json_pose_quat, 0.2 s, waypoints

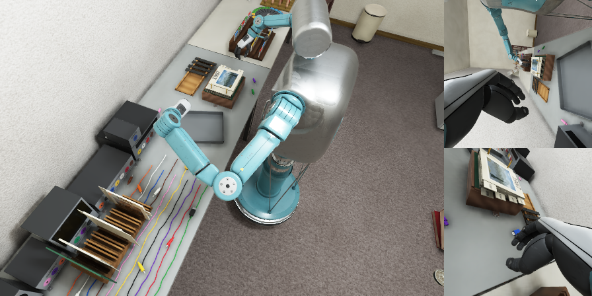R 478 -460 71, -1 0 -100, 63 78 -1, 28, tips 15 26 124, 24 68 125, 7 68 125. L 466 291 301, 61 -33 -72, 26 94 -21, 15, tips 15 -32 124, 23 -62 125, 7 -62 125. Base. Camera 14 869 1110, 21 -52 -83, -89 -45 5
{"right": {"position": [0.478, -0.460, 0.071], "rotation": [0.002, -0.333, -0.943, 0.002], "gripper": 0.028, "thumb": [0.015, 0.026, 0.124], "index": [0.024, 0.068, 0.125], "middle": [0.007, 0.068, 0.125]}, "left": {"position": [0.466, 0.291, 0.301], "rotation": [0.341, 0.084, 0.925, -0.147], "gripper": 0.015, "thumb": [0.015, -0.032, 0.124], "index": [0.023, -0.062, 0.125], "middle": [0.007, -0.062, 0.125]}, "base": [0.000, 0.000, 0.000]}

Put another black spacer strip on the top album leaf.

{"right": {"index": [0.024, 0.069, 0.125]}, "left": {"thumb": [0.015, -0.033, 0.124], "middle": [0.006, -0.062, 0.125]}, "base": [-0.001, -0.002, 0.006]}
